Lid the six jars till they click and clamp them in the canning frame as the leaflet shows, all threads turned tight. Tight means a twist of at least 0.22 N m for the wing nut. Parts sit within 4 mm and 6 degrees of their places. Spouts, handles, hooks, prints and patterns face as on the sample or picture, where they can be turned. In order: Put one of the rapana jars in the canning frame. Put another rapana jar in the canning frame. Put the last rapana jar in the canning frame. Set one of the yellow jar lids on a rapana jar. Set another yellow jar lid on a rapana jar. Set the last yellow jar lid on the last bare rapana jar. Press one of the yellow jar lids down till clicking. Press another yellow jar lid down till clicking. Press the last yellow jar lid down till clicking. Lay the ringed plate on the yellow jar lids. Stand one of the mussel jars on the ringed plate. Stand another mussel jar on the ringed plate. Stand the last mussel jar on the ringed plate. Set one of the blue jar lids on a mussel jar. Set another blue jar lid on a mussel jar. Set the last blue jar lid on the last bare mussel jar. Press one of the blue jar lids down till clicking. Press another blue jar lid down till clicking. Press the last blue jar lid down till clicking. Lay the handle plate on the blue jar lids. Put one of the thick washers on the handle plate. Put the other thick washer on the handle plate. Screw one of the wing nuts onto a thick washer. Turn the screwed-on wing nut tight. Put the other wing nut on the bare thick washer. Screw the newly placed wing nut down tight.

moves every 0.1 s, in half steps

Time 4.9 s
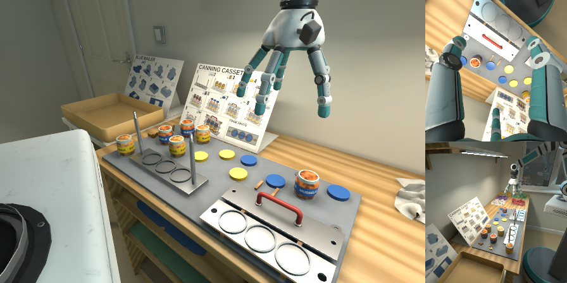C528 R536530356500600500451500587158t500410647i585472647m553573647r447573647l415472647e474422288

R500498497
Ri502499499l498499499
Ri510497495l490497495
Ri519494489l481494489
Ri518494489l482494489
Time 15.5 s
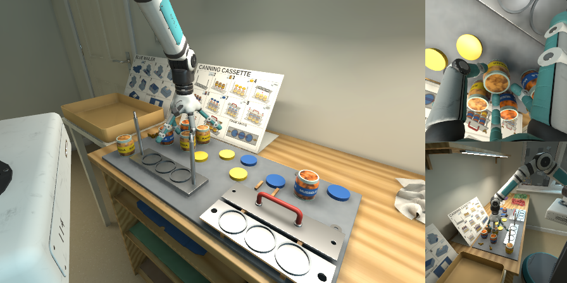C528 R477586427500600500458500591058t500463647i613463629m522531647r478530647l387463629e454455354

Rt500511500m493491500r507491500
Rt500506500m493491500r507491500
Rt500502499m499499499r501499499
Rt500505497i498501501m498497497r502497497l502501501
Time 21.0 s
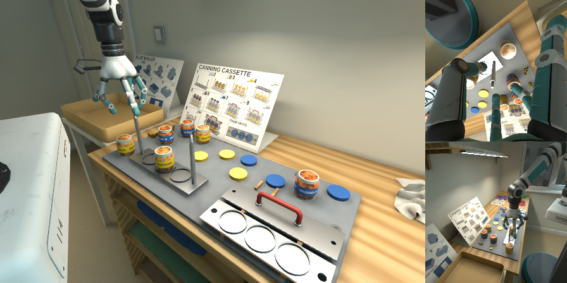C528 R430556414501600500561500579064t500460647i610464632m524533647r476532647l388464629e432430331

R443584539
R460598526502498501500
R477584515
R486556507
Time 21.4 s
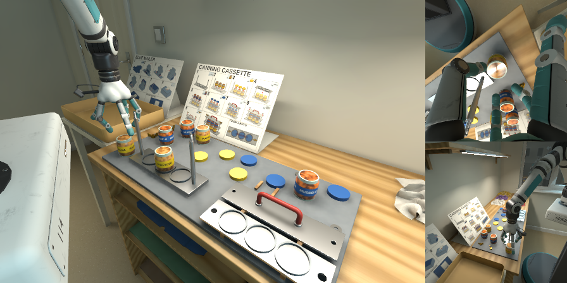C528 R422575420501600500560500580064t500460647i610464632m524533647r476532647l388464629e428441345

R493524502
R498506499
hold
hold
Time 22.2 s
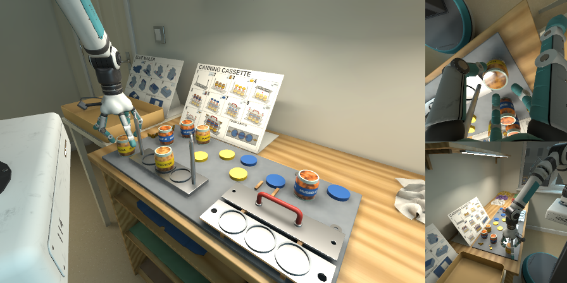C528 R421584420500600500560500580064t500460647i610464632m524533647r476532647l388464629e427446350

R500518497
hold
hold
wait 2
Rt500505500i503499498m497496500r503496500
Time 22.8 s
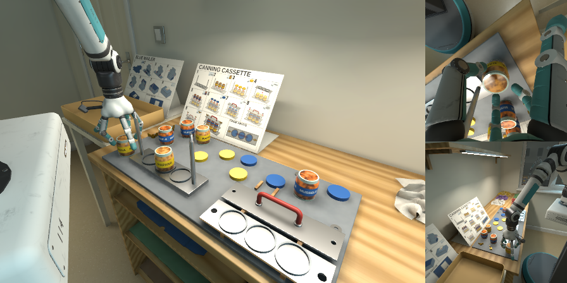C528 R421586420500600500560500580064t500460647i610464632m524533647r476532647l388464629e427448351

Rt500508500m495494500r505494500
Rt500511500m494491500r507491500
Rt500511500m493491500r507491500
Rt500506499m496495499r504495499
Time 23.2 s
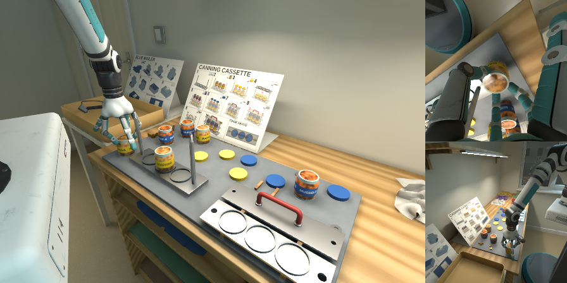C528 R421586420500600500560500580046t500469648i612463629m518525648r482525648l388464629e427448351

Rt500503499m499498499r502497499
Rt500506497i498501502m497496498r503495497l502500502
Rt500508496i495502505m496494497r504493496l505502505
R500488497i494502505r504493497l506502505
R501468496i494502505l506502505
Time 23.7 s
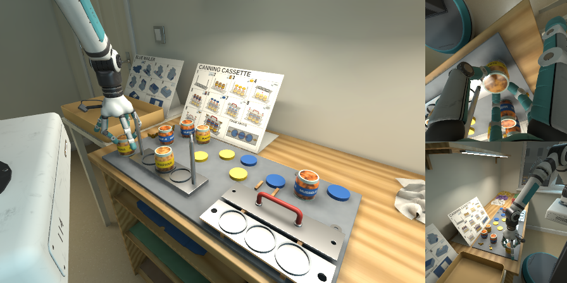C528 R421585420500600500560500580045t500469647i608465634m518525647r482525647l392465634e427447351

R504438495i494502505m496495498l506502505
R509408492i494502505l506502505
R513388490i494502504l506502504
R515380489500498500500t500507498i495502504l504501503
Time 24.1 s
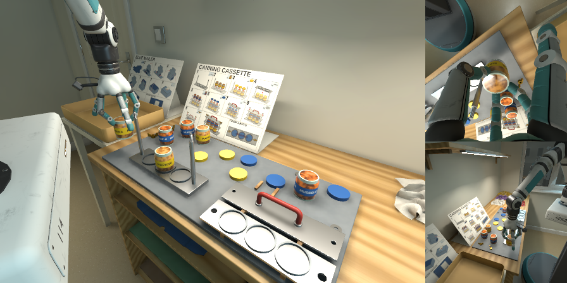C528 R423564419500600501559499580045t500469647i601467639m518525647r482525647l399467639e429438341

R516378487
R517380486i496501502l503501502
R528392479498496499500t500508497i500500499l501500500
R547412469498494499500
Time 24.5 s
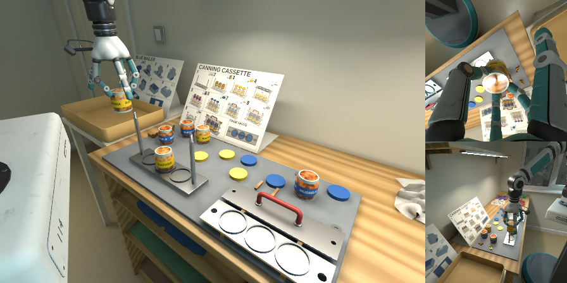C528 R429540415501600501557499582045t500469647i598468641m518525647r482525647l402468641e431428327

R570444455499492502500i498501501l501500500
R591480443499490502500i495502503l503501502
R582526447500490500500l505502503
R551574468
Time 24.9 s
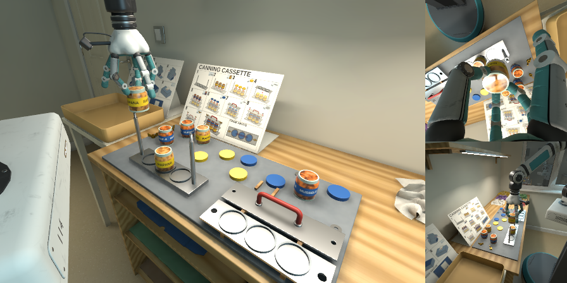C528 R446540405499600501552500586045t500469647i594470642m518525647r482525647l404469642e436423318

R523606485498496499500
R512618492
R506614492
R504608493
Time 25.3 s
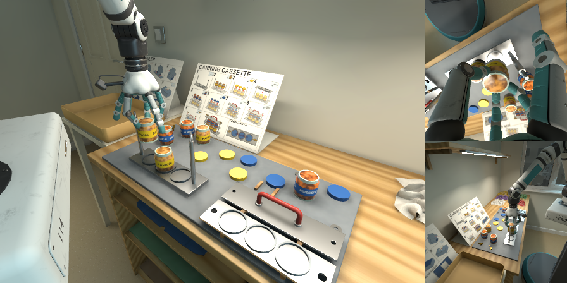C528 R448566404500600499551501586045t500469647i594470643m518525647r482525647l406470643e439430330

R502588494
R501560496
R500532497
R498512496
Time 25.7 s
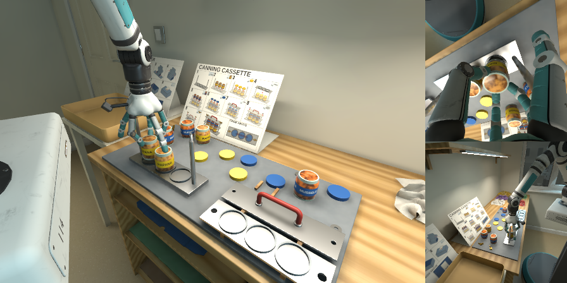C528 R449578403500600500551500586045t500469647i594470643m518525647r482525647l406470643e440436339

hold
hold
hold
hold
R500506500
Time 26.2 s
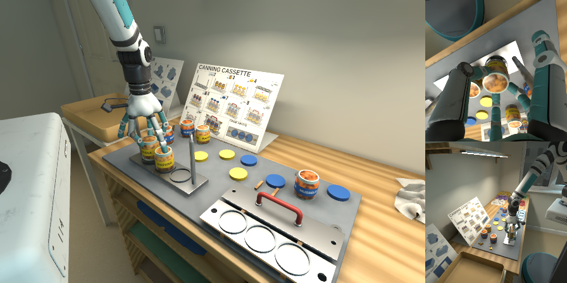C528 R449578403500600500551500586045t500469647i594470643m518525647r482525647l406470643e440436339

R500514500501500498500
R498516499
R498514499
R500506497
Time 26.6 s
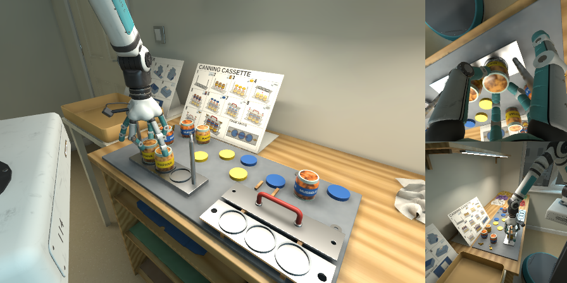C528 R449582404501600500551500586045t500469647i594470643m518525647r482525647l406469643e440438342

R500500497
hold
hold
Rt500506498m498496498r504496498
Rt500502499m499499499r501499499
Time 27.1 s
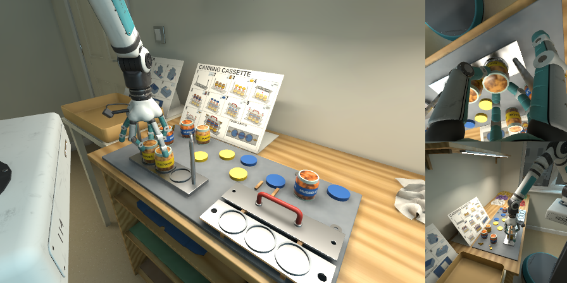C528 R449583404501600500551500586046t500469647i594470643m518525647r482525647l406469643e440439342

Rt500499500m500501500r499500500
Rr499500500
Rt500499500m500501500r499500500
Rt500499500m501501500r499501500
Rt500497500m502503500r498503500
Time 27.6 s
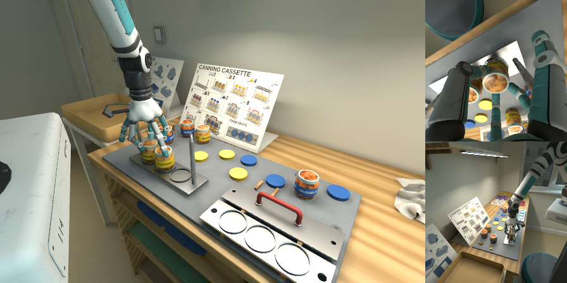C528 R449582404501600500551500586049t500467647i594470643m519526647r480526647l406469643e440439342

Rt500494500i506498496m504505500r497505500l494498496
Rt500493499i512496492m505506499r496506499l488496492
Ri514495490l487496491
Ri512496491l489496492
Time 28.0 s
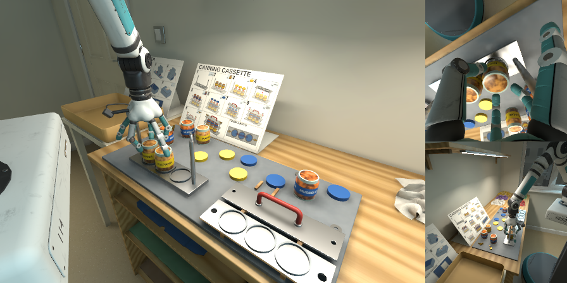C528 R449583404501600500551500586063t500460647i605466635m523532646r477532647l394466635e440439342

Ri508497494m501501500l492497493
R500496497i505498496
R500480497l498499498
R503458500i501500499
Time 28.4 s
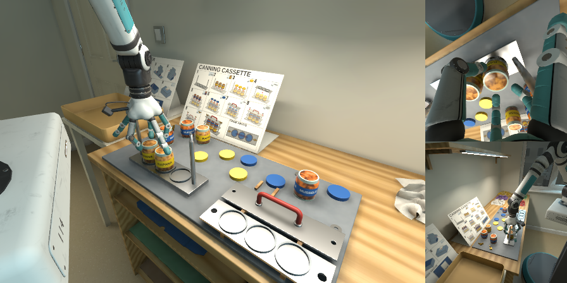C528 R449580404501600500551500586065t500460646i611464631m524533646r476533647l391464632e440438341

R515434510l497499497
R530422526i502499498l497499497
R553440545500502500500i503499497
R572470561l497499497
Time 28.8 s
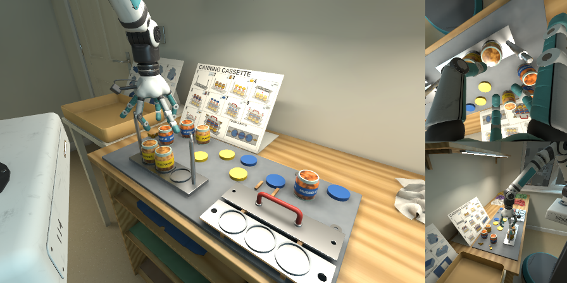C528 R457567411500600500551499586065t500460646i612464630m524533646r476533647l389464631e442434336

R581502569500502500500i501500499
R584522571i501500499
R585528570500502500500
R584528569i502499498
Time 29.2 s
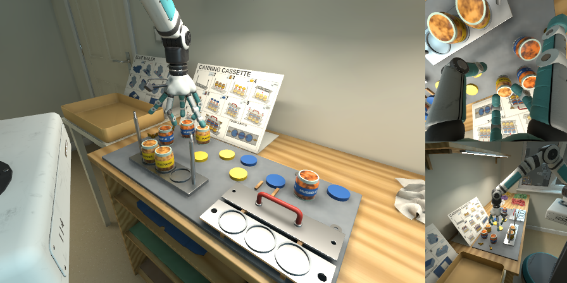C528 R476571428500600499552501585065t500460646i611464631m524533646r476533647l389464631e451446347

R578526566
R570524560
R552518544503502500500i501500499
R533510526
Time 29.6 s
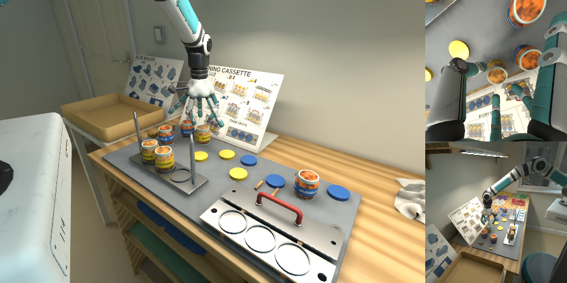C528 R489576440499600500553501585065t500460646i612463630m524533646r476533647l389463631e459461356

R515502510
hold
R500498497501500498500i502499498
hold
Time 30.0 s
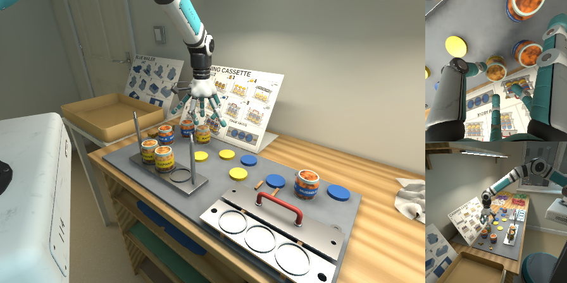C528 R491577440500600500553500585065t500460646i612464630m524533646r476533647l389463631e460463357

R497502497
R498518496i501500499
R500536497
R500540497
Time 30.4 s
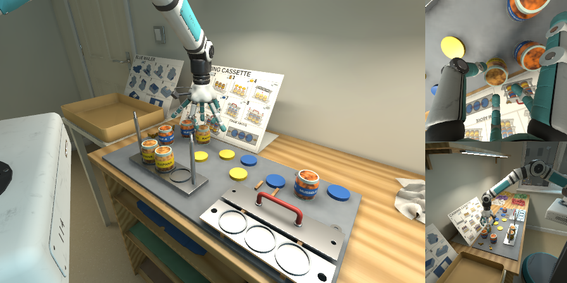C528 R491582440500600500553500585065t500460646i613463629m524533646r476533647l389463631e460465358

R500534497
R500518497
R500504497
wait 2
Rt500501500m499499500r501499500l498500498
Rt500505500m497496500r503496500
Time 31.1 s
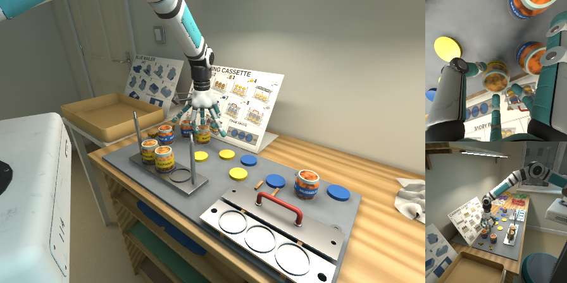C528 R491586440500600500553500585065t500460646i613463629m524532646r476533647l389464631e461468359

Rt500508500m495493500r505493500
Rt500510500m494492500r506491500
Rt500511500m493491500r507491500
Rt500501500m499498500r502498500
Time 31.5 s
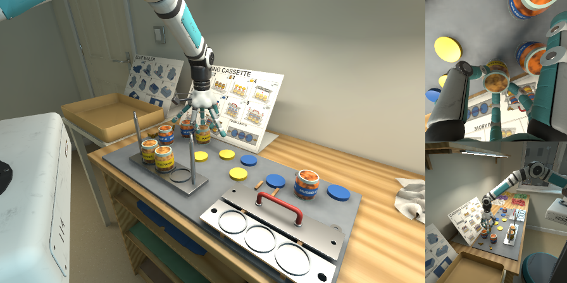C528 R491586440500600500553500585047t500468647i613463629m518525647r482525647l390464632e461468359

Rt500502498i497501502m499499499r500500499l499499499
Rt500504497i494502505m499497498r501498498l502501502
R498496496t500507498i494502505m497495498r503496498l505501504
R496480489t500507498i494502505l506502505
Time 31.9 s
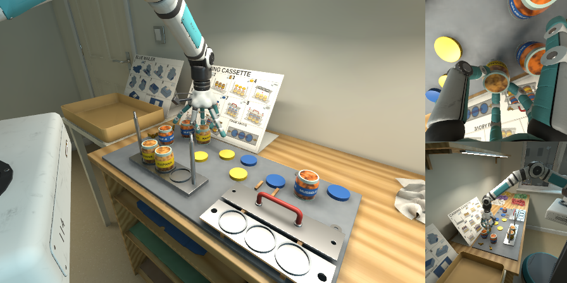C528 R491586440500600500553500585046t500468646i608465633m518525647r482525646l391465633e461468359

R494464476500502500500i494502505l505502504
R487450450500504500500i494502505m497495498l505502504
R481442423498506499500i494502504l504501503
R475440405498506499500i494502504l504501503
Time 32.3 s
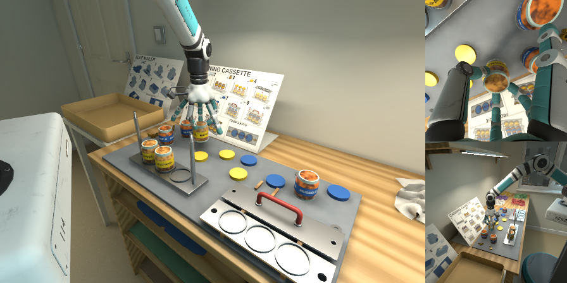C528 R488577431500600500555500583046t500469647i602467638m518526647r482525646l398467638e459455352

R473446399500508500500i494502503
R473450396500508500500i494502503l501500500
R473450396499508502500
R472450397499508502500
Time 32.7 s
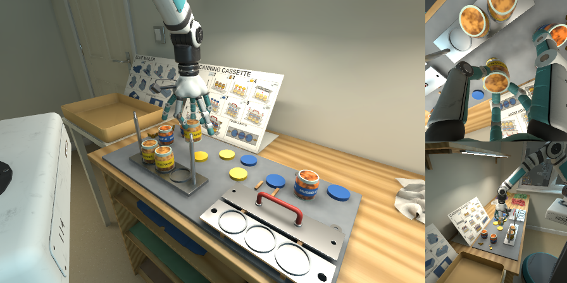C528 R483566408501600501560499580046t500469647i595469642m518526647r482525646l400467640e454437336

R472456397499508502500i499500501m497494498l503501502
R473484399498508499500l505502503
R475518403498506499500
R482554429499504502500
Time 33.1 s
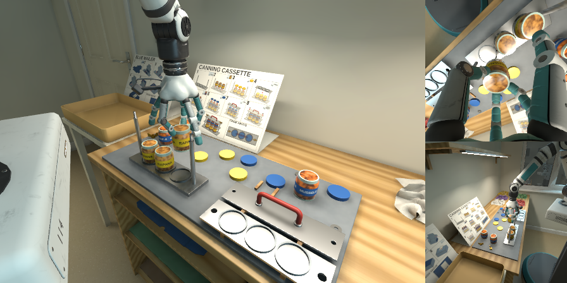C528 R477564387501600501564499576046t500469647i594469643m518525647r482525646l404469642e449427322

R490576460499504502500l503501501
R496568480
R499544492
R498520496
